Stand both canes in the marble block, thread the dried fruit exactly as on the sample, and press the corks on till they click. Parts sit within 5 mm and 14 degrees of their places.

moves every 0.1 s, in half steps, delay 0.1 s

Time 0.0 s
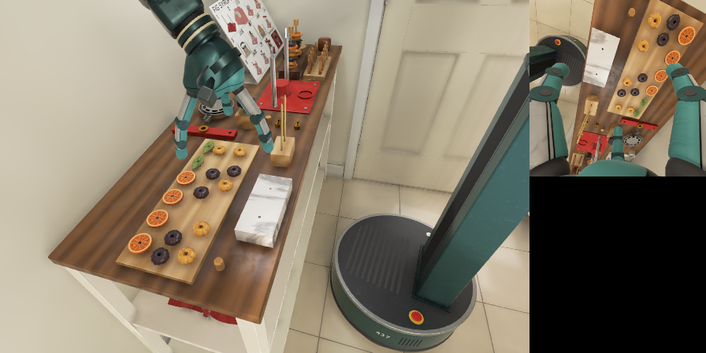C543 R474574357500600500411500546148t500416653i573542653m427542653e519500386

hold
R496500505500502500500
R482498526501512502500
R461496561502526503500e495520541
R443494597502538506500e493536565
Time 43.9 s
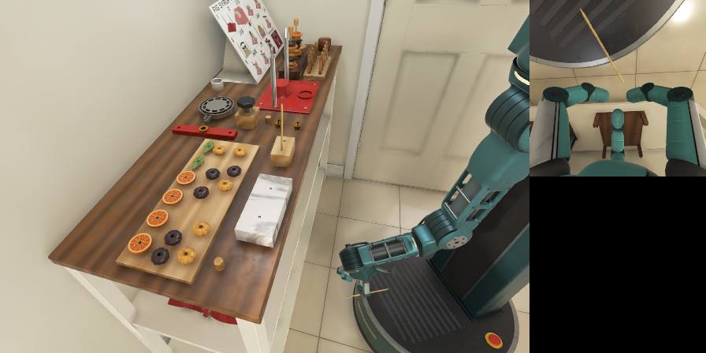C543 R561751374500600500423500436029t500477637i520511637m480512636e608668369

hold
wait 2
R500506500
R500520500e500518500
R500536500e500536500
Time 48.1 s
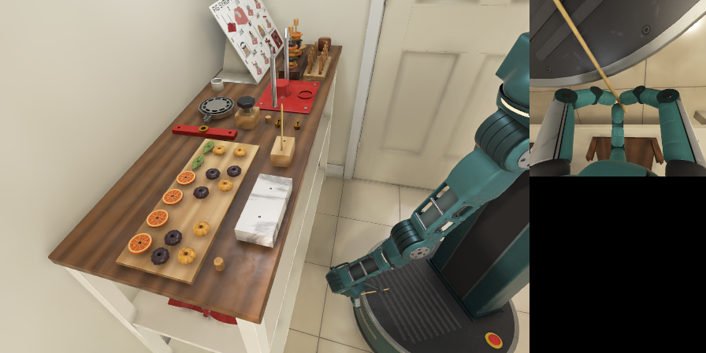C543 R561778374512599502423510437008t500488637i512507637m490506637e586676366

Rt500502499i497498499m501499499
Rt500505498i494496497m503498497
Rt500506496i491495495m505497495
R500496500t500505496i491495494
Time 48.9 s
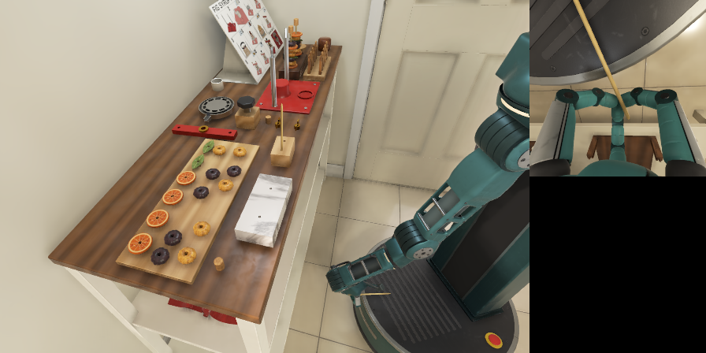C543 R561775374512599502423510437000t500491634i507504635m494504634e590677367

R500472500t500503502i497498501m502499502
R500470500
R502472499t500504500i496498500
R502480499t500502498i497498497m503498498
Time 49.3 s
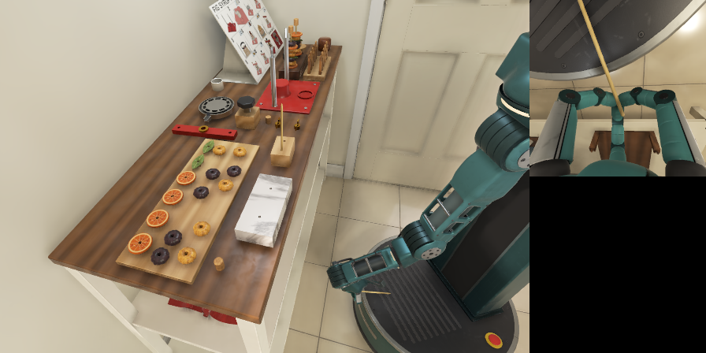C543 R561769374512599502423510437000t500492638i507504638m493504637e596679367

Rt500505496i494496495m506496495
Rt500507495i491495493m509495493
hold
hold
R498510501
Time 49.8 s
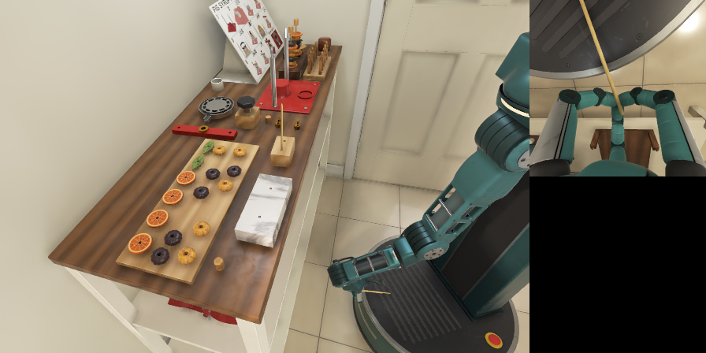C543 R561768374512599502423510437000t500492637i507504637m494503637e597679367

R498522501
R500526500
R500526500
R500526500
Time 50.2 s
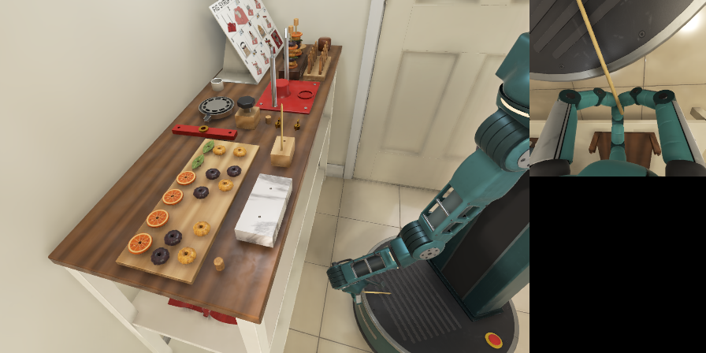C543 R561773374512599502423511437000t500492637i507504637m494503637e593678367

R499524498
R500520500
R500516500
hold
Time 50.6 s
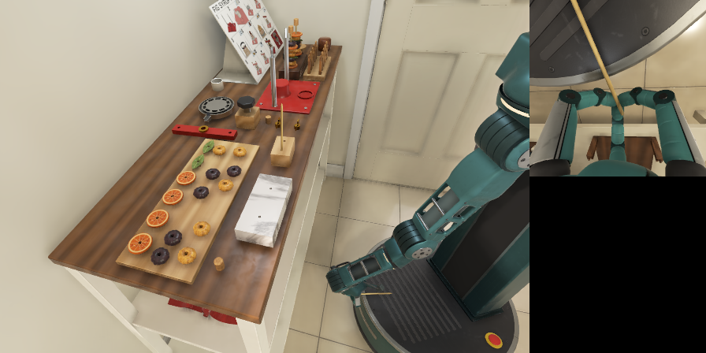C543 R561778374512599502423510437000t500492637i507504637m494503637e587676366

R500502500
hold
hold
hold
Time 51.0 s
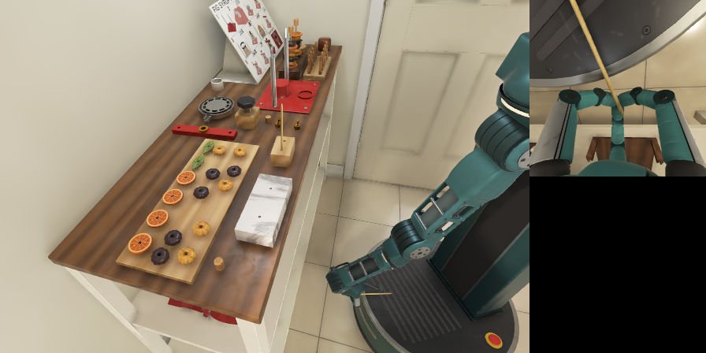C543 R561778374512599502423510437000t500492637i507504637m494503637e586676366

hold
Rt500502497i496498495m503499496
Rt500492500i505503498m493504499
Rt500487500i512507499m487507500
Rt500487501m488507501
Rt500492500m491505501
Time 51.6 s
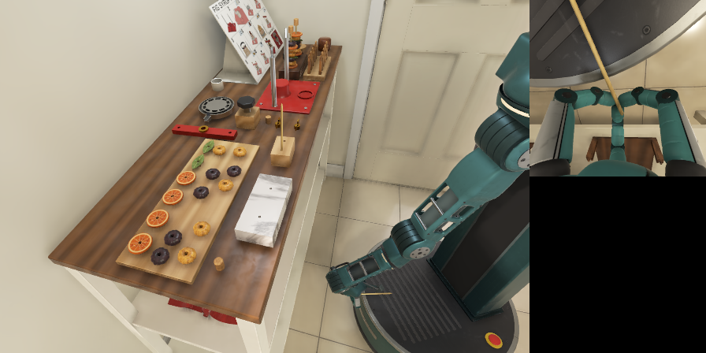C543 R561778374512599502423510437015t500483637i513508636m487508636e586676366

hold
hold
hold
hold
hold
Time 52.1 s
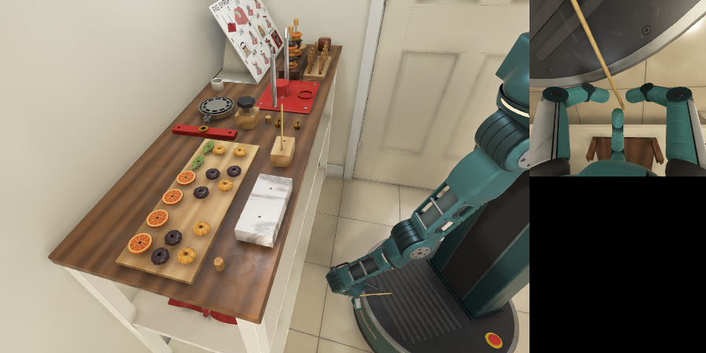C543 R561778374512599502423510437028t500478637i519511636m481511636e586676366

hold
R504496499500514500500t500506500i496498500m504498500
R507494500500526500500
R506496501500520500500i496498500m504498500
Rt500504500i496497500m504497500
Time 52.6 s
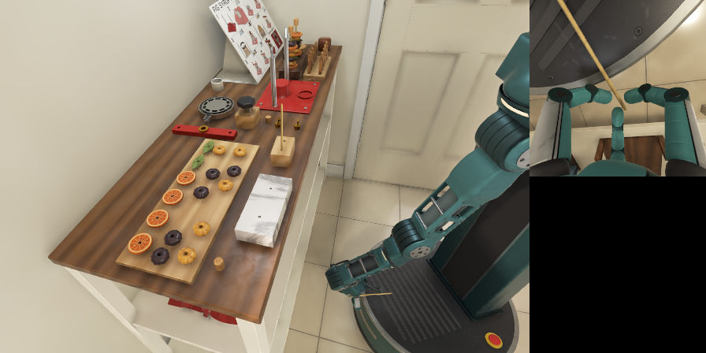C543 R562777374512599501416510447019t500483637i516509637m484509636e587676367

Rt500504500i496498500m504497500
Rt500501499i498499499m502499499
Rt500503498i495497497m505497497
Rt500500499i499499499m501499499
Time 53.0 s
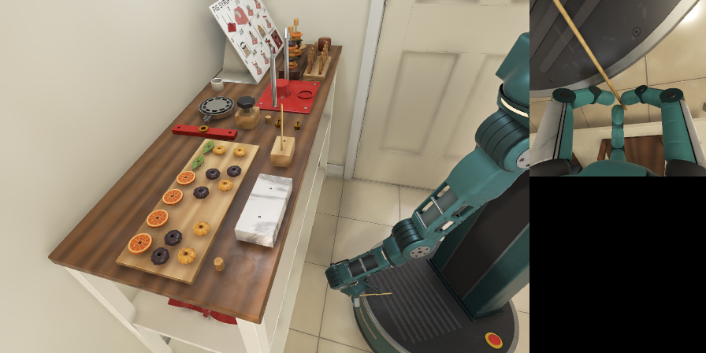C543 R562777374512599501416510447012t500486636i512507636m488507636e587676367

Rt500502499i497498499m503498499
Rt500500501i501501502m499500502
Rt500501500i499499500m501499500
Rt500499501i501501501m499501501
